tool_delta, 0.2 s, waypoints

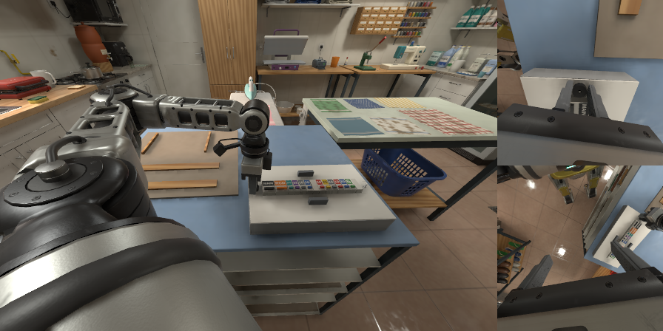R 206 -16 43, 0 100 0, -67 0 74, 110. L 14 351 338, 0 100 0, 15 0 99, 27. Base. Head 48 39. Camera 427, 0 63 78, 100 0 0

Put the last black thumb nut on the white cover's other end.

R500500500 L501500480500500500500 B500500500 E500499
